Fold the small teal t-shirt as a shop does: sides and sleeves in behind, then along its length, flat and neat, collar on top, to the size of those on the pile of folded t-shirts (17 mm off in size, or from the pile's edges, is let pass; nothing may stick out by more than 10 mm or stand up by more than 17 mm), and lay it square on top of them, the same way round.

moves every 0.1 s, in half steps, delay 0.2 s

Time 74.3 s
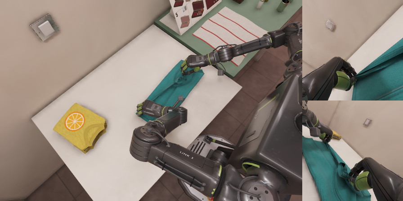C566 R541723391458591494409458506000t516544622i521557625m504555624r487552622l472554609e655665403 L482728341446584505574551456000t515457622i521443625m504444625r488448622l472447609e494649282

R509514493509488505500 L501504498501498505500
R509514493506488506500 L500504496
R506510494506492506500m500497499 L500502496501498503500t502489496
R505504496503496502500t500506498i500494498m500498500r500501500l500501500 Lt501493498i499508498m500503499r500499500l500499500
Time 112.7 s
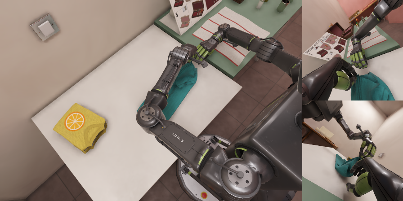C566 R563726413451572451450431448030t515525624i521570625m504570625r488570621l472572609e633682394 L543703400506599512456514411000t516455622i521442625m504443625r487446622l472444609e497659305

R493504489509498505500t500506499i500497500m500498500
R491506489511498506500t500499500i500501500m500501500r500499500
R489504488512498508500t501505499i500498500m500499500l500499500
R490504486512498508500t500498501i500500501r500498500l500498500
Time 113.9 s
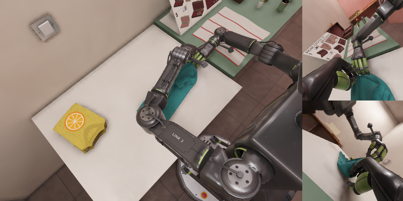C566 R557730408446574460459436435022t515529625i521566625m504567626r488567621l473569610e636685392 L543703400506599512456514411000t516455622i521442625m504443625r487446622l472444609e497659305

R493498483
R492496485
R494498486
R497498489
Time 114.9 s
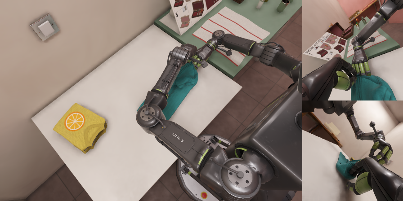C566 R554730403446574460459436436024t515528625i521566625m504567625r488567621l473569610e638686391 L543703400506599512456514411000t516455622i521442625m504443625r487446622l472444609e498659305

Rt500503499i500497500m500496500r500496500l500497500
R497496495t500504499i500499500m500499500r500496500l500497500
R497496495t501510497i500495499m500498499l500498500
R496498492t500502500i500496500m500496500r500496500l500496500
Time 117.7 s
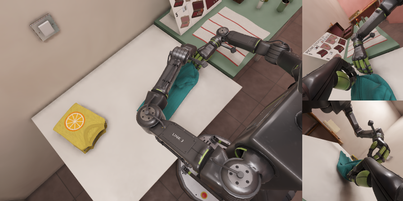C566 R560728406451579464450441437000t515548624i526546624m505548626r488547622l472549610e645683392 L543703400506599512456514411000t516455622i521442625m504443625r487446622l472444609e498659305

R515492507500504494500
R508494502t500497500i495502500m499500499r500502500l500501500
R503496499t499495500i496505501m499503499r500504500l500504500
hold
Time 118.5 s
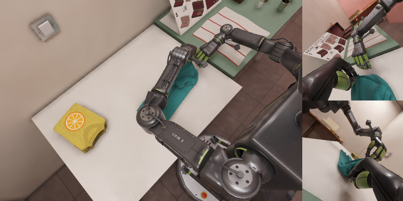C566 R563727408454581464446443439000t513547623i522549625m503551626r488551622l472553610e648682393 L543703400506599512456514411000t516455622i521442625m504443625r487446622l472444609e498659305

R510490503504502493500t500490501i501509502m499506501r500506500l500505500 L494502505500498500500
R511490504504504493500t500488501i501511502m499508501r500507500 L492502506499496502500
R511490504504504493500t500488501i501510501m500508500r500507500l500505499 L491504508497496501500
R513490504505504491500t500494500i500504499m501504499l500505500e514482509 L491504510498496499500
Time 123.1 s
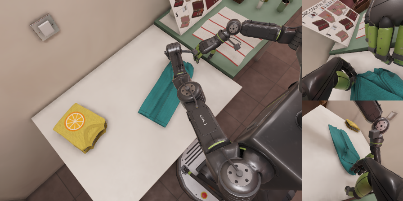C566 R565721413492600496403492478049t515515624i521579625m504580625r487580622l472582610e662666397 L528728424500600500489500401000t516455622i521442625m504443625r487446622l472444609e535661327

R482504498500532494500
R483504501500532494500
R485504500500534494500
R485504500502534494500
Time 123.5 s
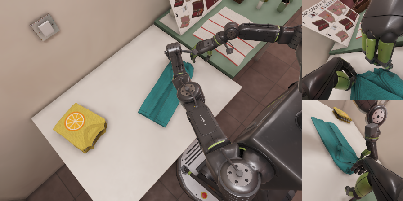C566 R561722413497600497400497502049t515515624i521579625m504580625r487580622l472582610e660666398 L528728424500600500489500401000t516455622i521442625m504443625r487446622l472444609e534661327

R486504498502534494500
R490506497500534494500
R492506499500532494500
R492504499500530494500
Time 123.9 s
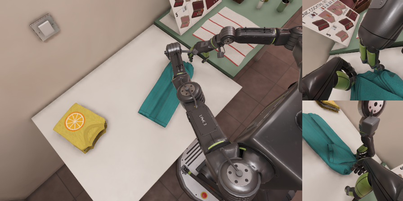C566 R558724414501600498404501527049t515515624i521579625m504580625r487580622l472582610e656668398 L528728424500600500489500401000t516455622i521442625m504443625r487446622l472444609e534661327

R494504498499526496500
R497504497501516498500
R499506497501506498500
R499506497
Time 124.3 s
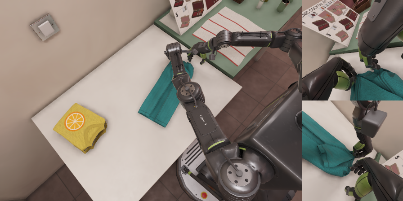C566 R557725414504600497411505545049t515515624i521579625m504580625r487580622l472582610e654670398 L528728424500600500489500401000t516455622i521442625m504443625r487446622l472444609e534661327

R499506497
R499506497
R499504497
R499504497
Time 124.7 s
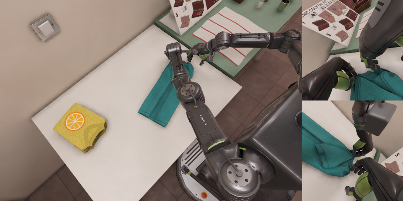C566 R557727414505600497412505547049t515515624i521579625m504580625r487580622l472582610e653671398 L528728424500600500489500401000t516455622i521442625m504443625r487446622l472444609e534661327

R499504497
hold
hold
hold
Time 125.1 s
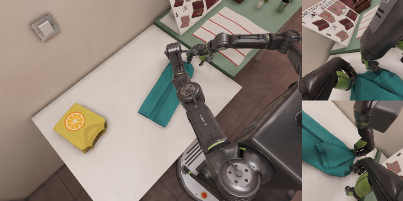C566 R556728414504600497412505547049t515515624i521579625m504580625r487580622l472582610e652672398 L528728424500600500489500401000t516455622i521442625m504443625r487446622l472444609e534661327

R501500498503500499500
R499504497505500497500
R497506497505500497500
R497508497505500497500
R497508497507500498500
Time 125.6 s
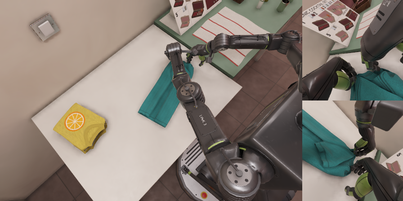C566 R556729414506600499412505547049t515515624i521579625m504580625r487580622l472582610e651673398 L528728424500600500489500401000t516455622i521442625m504443625r487446622l472444609e534661327

R497508497508500496500
R497506495506500495500
R499504496505500497500
R503502497
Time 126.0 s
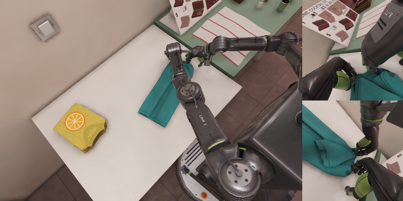C566 R556732414508600504412505548049t515515624i521579625m504580625r487580622l472582610e650674397 L528728424500600500489500401000t516455622i521442625m504443625r487446622l472444609e534661327

R508500494
R513498493
R515498492
R515498492
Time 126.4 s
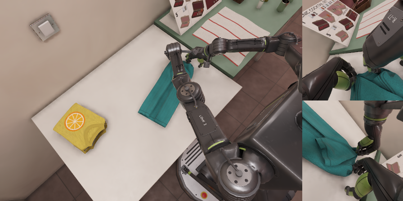C566 R556732414508599506412505548050t515515624i521580625m504580625r487580622l472582610e650674397 L528728424500600500489500401000t516455622i521442625m504443625r487446622l472444609e534661327

R513498492i500499500
R513498493
R510500495
R506500495
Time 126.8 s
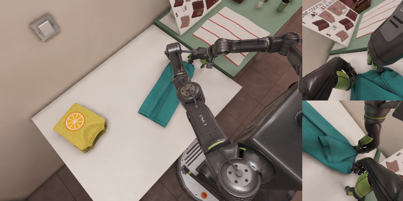C566 R560732412508599506412505548050t515515624i521580625m504580625r487580622l472582610e654673397 L528728424500600500489500401000t516455622i521442625m504443625r487446622l472444609e534661327

hold
hold
hold
R504498495 L502500492
L505502491
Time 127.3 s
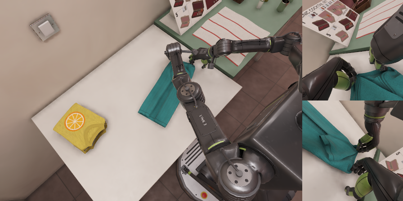C566 R561732412508599506412505548050t515515624i521580625m504580625r487580622l472582610e655673396 L528728424500600500489500401000t516455622i521442625m504443625r487446622l472444609e534661327

R506498494 L507502492
R507498490 L504502493
R508496488 L504500493
R508496488
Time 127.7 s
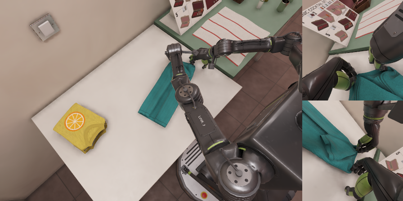C566 R562732411508599505412505548050t515515624i521580625m504580625r487580622l472582610e656673396 L529729423500600500489500401000t516455622i521442625m504443625r487446622l472444609e533662326

R509494486 L500498494
R507494483
R509496486
R510496488
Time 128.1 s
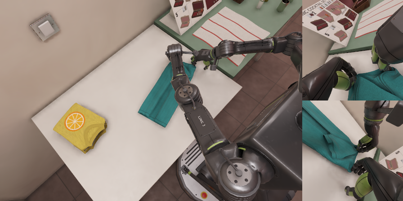C566 R563732409509599505412505548049t515515624i521579625m504580625r487580622l472582610e657673396 L529729423500600500489500401000t516455622i521442625m504443625r487446622l472444609e532662326

R509496490
R507498492
hold
hold
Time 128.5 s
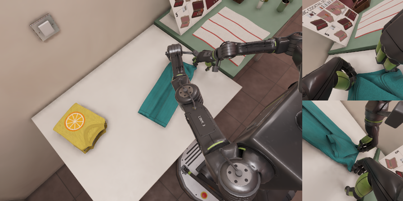C566 R565731407508599506412505548050t515515624i521580625m504580625r487580622l472582610e659672395 L529729423500600500489500401000t516455622i521442625m504443625r487446622l472444609e533662326

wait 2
R501492498500498500500
R503486499
R502482501500496500500
R502482501500496500500
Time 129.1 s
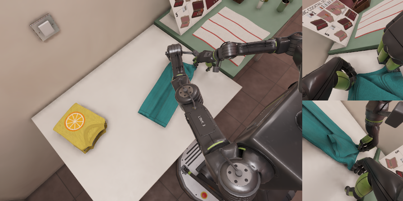C566 R566731407509599505412505547049t515515624i521579625m504580625r487580622l472582610e660672395 L529729423500600500489500401000t516455622i521442625m504443625r487446622l472444609e533662326

R502482501497496501500
R503484499497494501500e505484506
R501486498499492502500
R499486497499488502500
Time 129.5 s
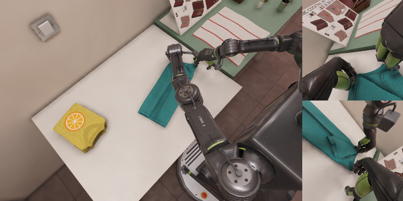C566 R566727407508600504410505544049t515515624i521579625m504580625r487580622l472582610e661669396 L529729423500600500489500401000t516455622i521442625m504443625r487446622l472444609e533662326

R499488497497480501500
R497490497497472501500
R492492498497468503500
R489494496497468503500m500499500r500499500l500499500
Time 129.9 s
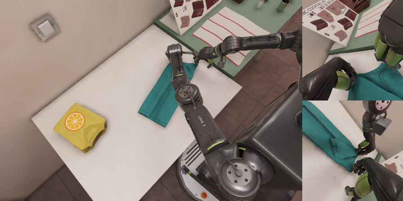C566 R566725407506600504406505533049t515515624i521579625m504580625r487580622l472582610e662666397 L529729423500600500489500401000t516455622i521442625m504443625r487446622l472444609e532662326

R487492496497466503500
R485492495497466503500
R485494495497466503500
R483496495497464503500t500501500
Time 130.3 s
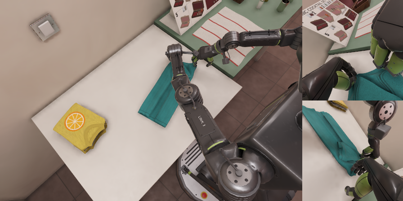C566 R564724407504600503401503511049t515515624i521579625m504579625r487579622l472581610e662665398 L529729423500600500489500401000t516455622i521442625m504443625r487446622l472444609e532662326

R485496495497464503500i500499500
R485494495497466503500l500499500
R485496493499468502500m500499500
R487498494499470502500t500501500r500499500
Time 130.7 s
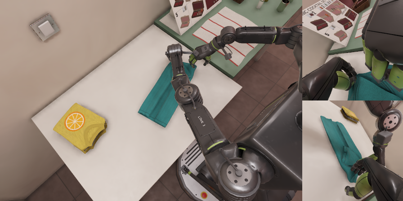C566 R560724407501600500402501481048t515515624i521579625m504579625r487579622l472581610e656666400 L529729423500600500489500401000t516455622i521442625m504443625r487446622l472444609e532662326

R487498494500472500500t501506500i500497500m500498500
R487498494500472500500t500501500i500499500m501500500
R487498494500474500500t500505500i500497500m500498500e469500505
R489500494500476500500t500498500i500501500m500499500r500499500l500499500
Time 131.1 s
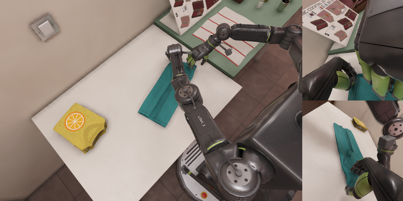C566 R557724406500600500407500462046t515517624i521578625m504578625r487578622l472580610e652667400 L529729423500600500489500401000t516455622i521442625m504443625r487446622l472444609e532662326

R489500494502476501500i500501500
R490500493502478501500i500501500
R490498493500480500500
R491498495500482500500
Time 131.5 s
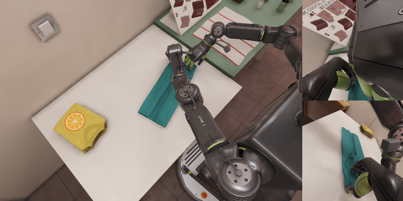C566 R555724405499600500416500445043t515518624i521577625m504576625r487578622l472580610e645667401 L529729423500600500489500401000t516455622i521442625m504443625r487446622l472444609e533662326

R491498495500484500500
R493500496501486498500
hold
R501498496500498500500
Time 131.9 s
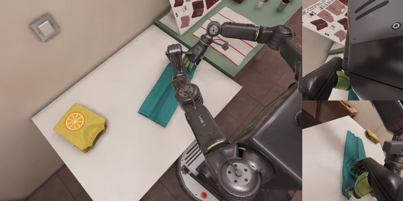C566 R552725404500600500426500433045t515517624i521577625m504576625r487577622l472579610e639668401 L529729423500600500489500401000t516455622i521442625m504443625r487446622l472444609e533662326

hold
hold
R498502499
R498508499
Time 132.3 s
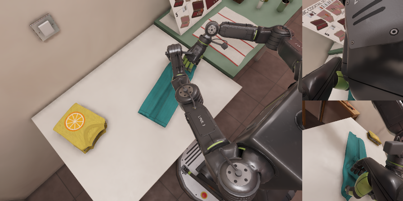C566 R552725404500600500428500431045t515517624i521577625m504576625r487577622l472579610e639668401 L529729423500600500489500401000t516455622i521442625m504443625r487446622l472444609e533662326

R500512500
R502512501
R500514500499500502500
R499514502
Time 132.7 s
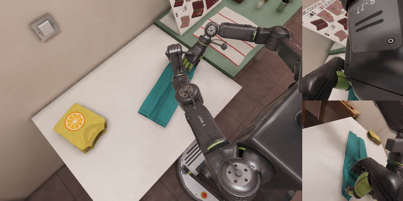C566 R552727405500600500428500431045t515517624i521577625m504576625r487577622l472579610e638670401 L529729423500600500489500401000t516455622i521442625m504443625r487446622l472444609e533662326

R499514502
R500514500
R500512500
R500508500499500502500r500496500l500496500
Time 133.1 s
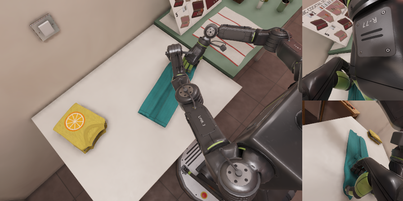C566 R552731406499600499427499431045t515517624i521577625m504576625r487577622l472579610e637671400 L529729423500600500489500401000t516455622i521442625m504443625r487446622l472444609e533662326

R501504498t500508500i500496500m500498500r500494500l500494500
Rt501515498i500492499m500496499
R503502499500500500500t501521496i500489498m500494499l501497500
Rt501518496i500489498m500493499r500496500l501496500
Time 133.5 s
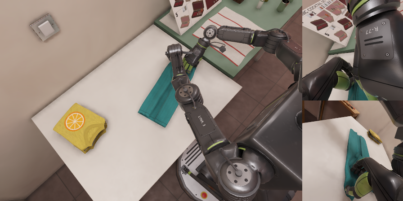C566 R552732406498600499428497431040t515520624i521576625m504575625r487573622l472575610e637672399 L529729423500600500489500401000t516455622i521442625m504443625r487446622l472444609e533662326

R501500498499500502500t501512497i500491499m500494500r500495500l500495500
R501500498t501507498i500493499m500494499r500494500l500494500
Rt500505498i500494499m500494499r500495500l500495500
R503500499498500499500t500505499i499494499r500495500l500496500
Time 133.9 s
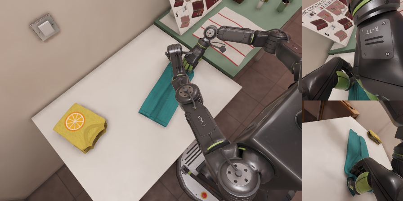C566 R552733406497600498428496431012t516540620i521565624m504568624r487568622l472570610e638672399 L529729423500600500489500401000t516455622i521442625m504443625r487446622l472444609e533662326

R503500499497500501500i499494499m500496500l500497500
Rt501505499r500497500l500497500
Rt501505499i500493499m500496500r500497500l500497500
Rt501504499i500494499m500497500r500497500l500497500
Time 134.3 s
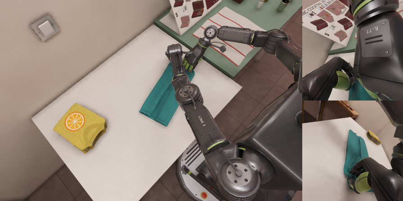C566 R552733406496600496428495431005t516542620i520562624m504563623r487563622l472565610e638673399 L529729423500600500489500401000t516455622i521442625m504443625r487446622l472444609e533662326

Rt500501500i500495499r500497500
Rt500499501i500497499r500497500l500497500
Rt500499501m500499500
Rt501503500i500495499m500498500
R501498498t501506498i500494499r500499500
